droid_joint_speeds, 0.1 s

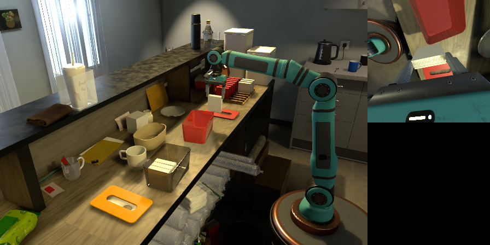R joints 16 4 80 0 96 90, 664 -173 204, 0 0 -100, 96 -27 0, 81. Base. Camera 553 1386 774, 17 -89 -43, -98 -18 -2

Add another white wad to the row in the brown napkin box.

[-0.39, 0.03, -0.03, 0.00, 0.00, 0.39, 0.27, 0.000, 0.000, 0.00]
